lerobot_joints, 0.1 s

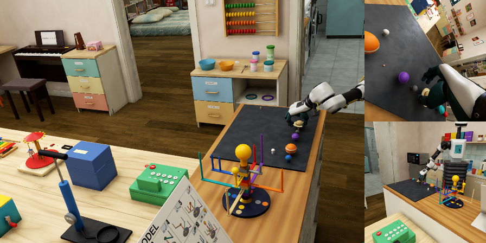R joints -21 37 120 -6 -87 52, 298 -456 70, -20 -23 -95, 76 -65 0, 37, tips 15 21 124, 24 73 125, 6 73 125, -10 40 66, -21 39 60. Torso joints 442. Base. Camera 1084 793 894, -17 -87 -46, -96 25 -13
{"j1.pos": -21.3, "j2.pos": 37.1, "j3.pos": 120.3, "j4.pos": -5.8, "j5.pos": -86.5, "j6.pos": 52.2, "grip.pos": 39, "thumb_x.pos": 15.1, "thumb_y.pos": 20.8, "thumb_z.pos": 124.4, "index_x.pos": 24.1, "index_y.pos": 72.9, "index_z.pos": 125.4, "middle_x.pos": 6.0, "middle_y.pos": 72.5, "middle_z.pos": 124.9, "ring_x.pos": -10.0, "ring_y.pos": 40.0, "ring_z.pos": 66.0, "little_x.pos": -21.4, "little_y.pos": 38.7, "little_z.pos": 59.6, "t1.pos": 442.5, "forward.pos": 0.0, "left.pos": 0.0, "turn_left.pos": 0.0}

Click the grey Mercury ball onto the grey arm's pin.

{"j1.pos": -21.2, "j2.pos": 35.5, "j3.pos": 118.9, "j4.pos": -7.5, "j5.pos": -85.0, "j6.pos": 51.6, "grip.pos": 39, "thumb_x.pos": 15.4, "thumb_y.pos": 20.5, "thumb_z.pos": 124.4, "index_x.pos": 24.7, "index_y.pos": 72.3, "index_z.pos": 125.5, "middle_x.pos": 6.1, "middle_y.pos": 72.6, "middle_z.pos": 124.8, "ring_x.pos": -10.0, "ring_y.pos": 40.0, "ring_z.pos": 66.1, "little_x.pos": -21.2, "little_y.pos": 38.7, "little_z.pos": 59.7, "t1.pos": 442.5, "forward.pos": -0.1, "left.pos": 0.1, "turn_left.pos": 0.0}
